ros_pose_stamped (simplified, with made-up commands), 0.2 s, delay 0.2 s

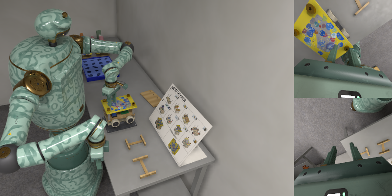R 373 -368 222, 1 0 -100, -26 97 0, 42. L 320 52 219, 0 -1 -100, -37 -93 0, 33. Base. Camera 602 -929 1008, -6 80 -59, 99 12 6
right_pose: {position: {x: 0.3727, y: -0.3684, z: 0.2224}, orientation: {x: -0.131, y: 0.991, z: 0.001, w: 0.004}}
right_gripper: {position: 0.0422}
left_pose: {position: {x: 0.3196, y: 0.0517, z: 0.2189}, orientation: {x: 0.982, y: -0.190, z: 0.002, w: 0.002}}
left_gripper: {position: 0.0334}
base: {forward: 0.0000, left: 0.0000, turn_left: 0.000}

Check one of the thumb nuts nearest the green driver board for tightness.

right_pose: {position: {x: 0.3727, y: -0.3681, z: 0.2225}, orientation: {x: -0.131, y: 0.991, z: 0.001, w: 0.004}}
left_pose: {position: {x: 0.3819, y: 0.0875, z: 0.2152}, orientation: {x: 0.989, y: 0.148, z: 0.002, w: 0.002}}
left_gripper: {position: 0.0372}
base: {forward: 0.0003, left: -0.0001, turn_left: 0.000}
